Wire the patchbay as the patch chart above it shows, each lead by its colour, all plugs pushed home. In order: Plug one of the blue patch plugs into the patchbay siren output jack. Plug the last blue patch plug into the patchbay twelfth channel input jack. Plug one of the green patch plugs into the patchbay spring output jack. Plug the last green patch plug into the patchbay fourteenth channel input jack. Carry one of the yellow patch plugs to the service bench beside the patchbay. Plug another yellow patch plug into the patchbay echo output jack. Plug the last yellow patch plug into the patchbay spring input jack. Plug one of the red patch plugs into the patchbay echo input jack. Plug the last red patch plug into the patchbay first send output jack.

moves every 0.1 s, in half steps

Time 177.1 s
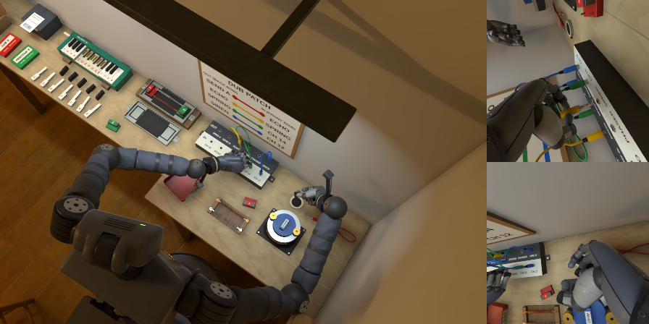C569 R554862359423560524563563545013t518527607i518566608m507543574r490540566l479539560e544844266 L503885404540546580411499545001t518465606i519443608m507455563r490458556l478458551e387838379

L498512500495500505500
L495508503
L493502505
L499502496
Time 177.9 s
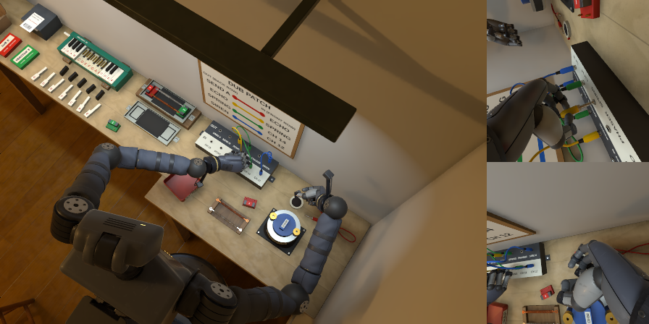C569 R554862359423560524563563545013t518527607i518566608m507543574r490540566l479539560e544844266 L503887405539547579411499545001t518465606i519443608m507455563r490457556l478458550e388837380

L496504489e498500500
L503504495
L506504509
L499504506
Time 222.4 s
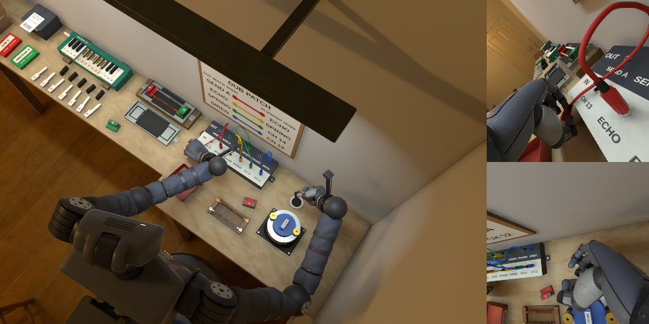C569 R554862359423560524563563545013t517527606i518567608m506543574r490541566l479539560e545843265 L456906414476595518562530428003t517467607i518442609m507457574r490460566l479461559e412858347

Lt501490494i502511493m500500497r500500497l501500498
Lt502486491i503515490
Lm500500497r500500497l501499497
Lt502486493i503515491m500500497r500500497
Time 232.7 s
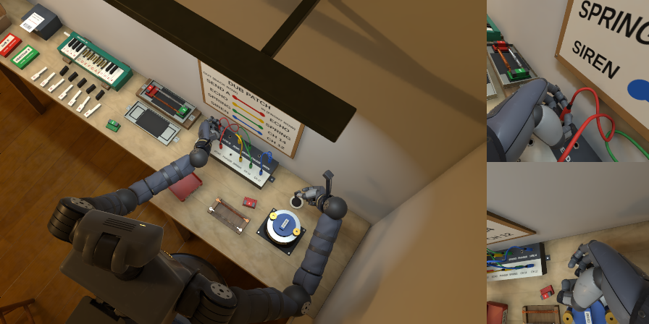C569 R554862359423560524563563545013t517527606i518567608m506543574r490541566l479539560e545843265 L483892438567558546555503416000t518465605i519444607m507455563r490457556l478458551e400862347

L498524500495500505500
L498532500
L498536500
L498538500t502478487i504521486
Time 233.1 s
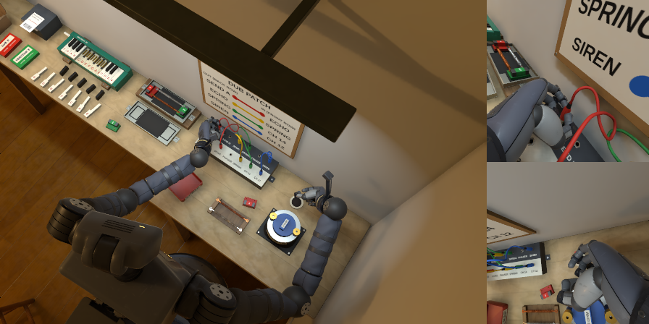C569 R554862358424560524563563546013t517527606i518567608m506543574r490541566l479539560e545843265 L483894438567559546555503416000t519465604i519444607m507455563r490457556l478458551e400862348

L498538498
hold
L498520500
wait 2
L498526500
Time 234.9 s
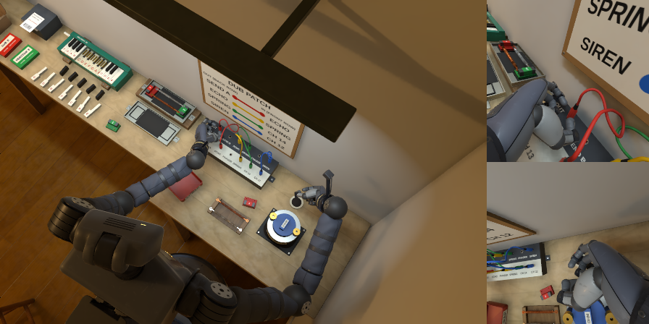C569 R554862359423560524563563545013t517527606i518567608m506543574r490541566l479539560e545843265 L478893435566560545555503416014t518473606i517433607m507455570r490459562l478461556e396863345

L464470474r499499503l500500503
L468472477m499501503r500500502l500500502
L473478482m499501502r500500502
L484488491
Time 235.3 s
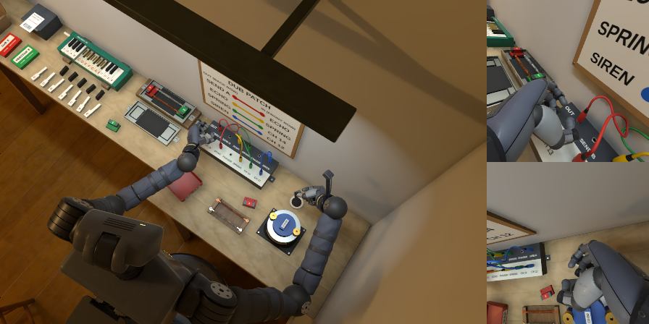C569 R554862359423560524563563545013t517527606i518567608m506543574r490541566l479539560e545843265 L473888430566560545555503416013t518473606i517433607m506457574r490459564l478461559e388865342

Lr500501501l501500501
Lr500501501
Lr500501501
L498498498
L490490490
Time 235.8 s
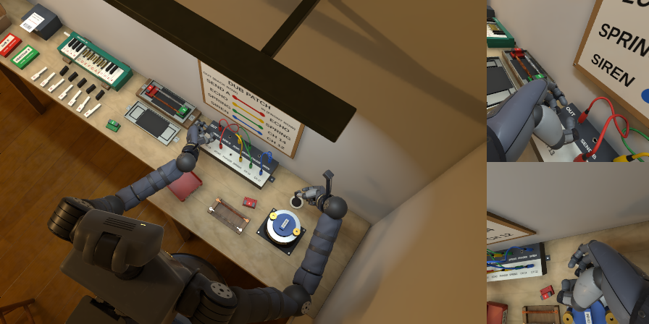C569 R554862359423560524563563545013t517527606i518567608m506543574r490541566l479539560e545843265 L472888430566560545555503416013t518472606i517433607m506457574r490460566l479461559e387865342

L480480480
L468468467
L460464455502502500500
L457470442502506498500
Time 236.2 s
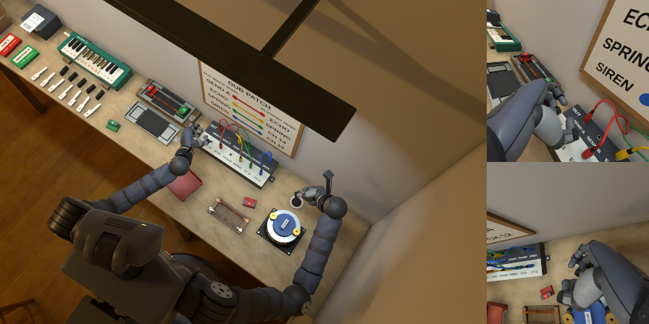C569 R554862359423560524563563545013t517527606i518567608m506543574r490541566l479539560e545843265 L466882423566560545554503416013t518472606i517433607m506457574r490460566l479461559e380866338

L455478432502510498500
L454488423502514498500
L456494418502516498500
L456498414502516498500
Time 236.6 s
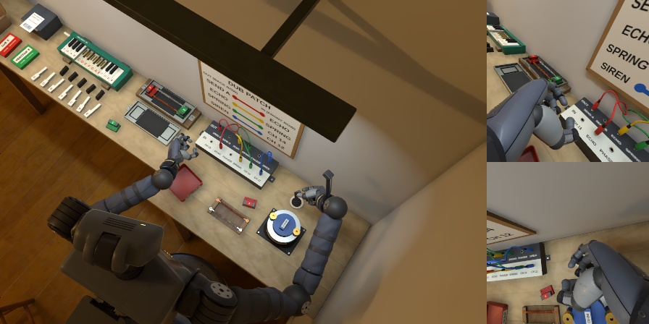C569 R554862359423560524563563545013t517527606i518567608m506543574r490541566l479539560e545843265 L456878407571558540547504412013t518472606i517433607m506457574r490460566l479461559e363866329

L456498414500516500500
L457498418498516500500
L461496423498516502500
L466498434498514502500
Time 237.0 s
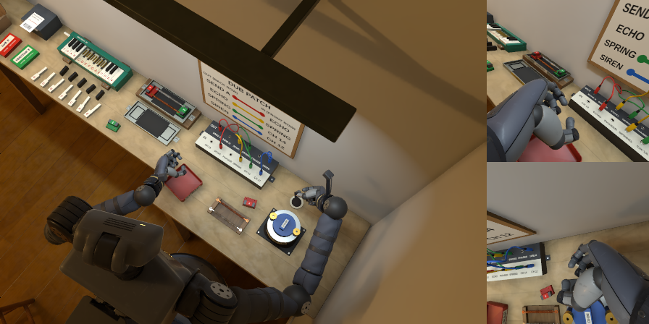C569 R554862359423560524563563545013t517527606i518567608m506543574r490541566l479539560e545843265 L447878389575559531536504407013t518472606i517433607m506457574r490460566l479461559e346860320

L475498450498510502500
L487498473
L496500491500502500500
hold
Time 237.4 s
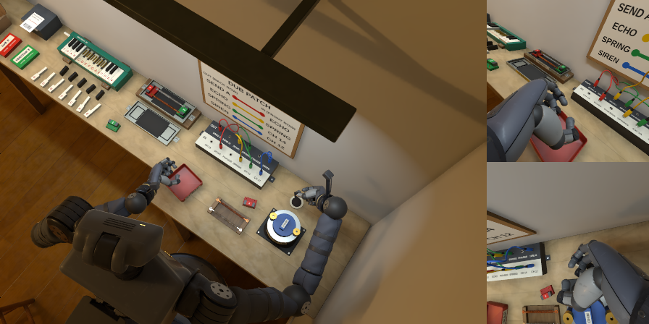C569 R554862359423560524563563545013t517527606i518567608m506543574r490541566l479539560e545843265 L444877382576560527531503405013t518472606i517433607m506457574r490460566l479461559e340856317

hold
L500500502
hold
hold
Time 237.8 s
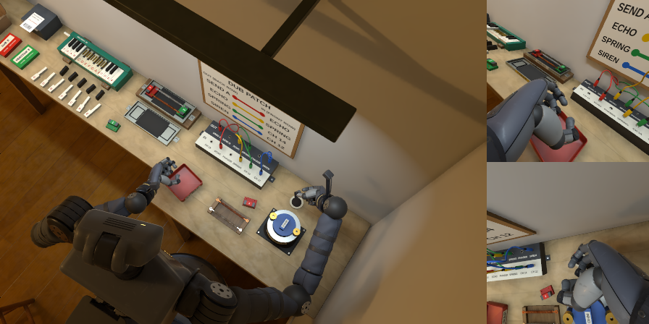C569 R554862359423560524563563545013t517527606i518567608m506543574r490541566l479539560e545843265 L444877382576560527531503405013t518472606i517433607m506457574r490460566l479461559e340856317

hold
hold
hold
hold
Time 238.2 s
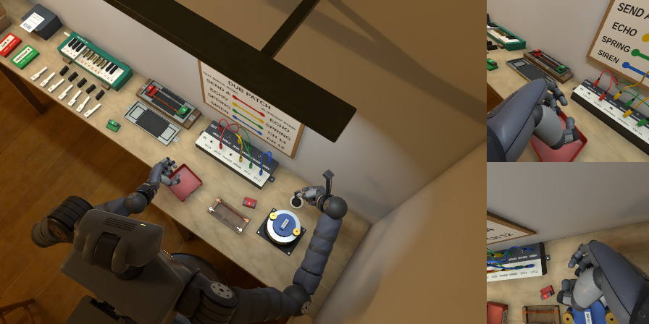C569 R554862359423560524563563545013t517527606i518567608m506543574r490541566l479539560e545843265 L444878382576560527531503405013t518472606i517433607m506457574r490460566l479461559e340856317

done
